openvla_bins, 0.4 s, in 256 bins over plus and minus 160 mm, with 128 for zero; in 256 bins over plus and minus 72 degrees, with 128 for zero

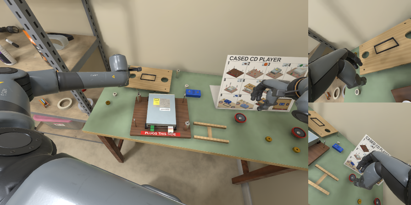R 391 0 515, 1 62 79, 13 -78 61, 30, tips 17 24 123, 26 70 124, 6 70 125, -13 40 67. L -159 -135 812, -3 60 80, 16 79 -59, 38, tips 17 -20 123, 26 -73 124, 6 -74 124, -13 -40 66. Base. Camera 1495, 0 -60 -80

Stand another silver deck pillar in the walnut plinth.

128 128 128 128 128 128 80 128 128 128 128 128 128 128 128 128 128 128 128 79 96 162 127 115 108 101 128 128 128 128 128 128 128 128 128 128 128 128 128 128 128
